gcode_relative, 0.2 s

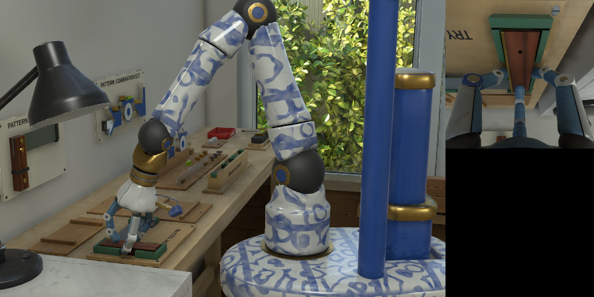R 436 -25 33, 31 -11 -94, 73 66 16, 34, tips 0 -28 146, 25 14 146, -16 9 143. Camera 288 1260 533, -5 -97 -22, -100 6 -1

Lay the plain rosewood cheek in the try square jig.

G91 G1 X0.0 Y0.0 Z0.0 A0.0 B0.0 C0.0 S37.4
M100 (thumb) 0.0 -8.9 2.0
M100 (index) 7.9 9.2 3.0
M100 (middle) -1.7 0.9 0.0
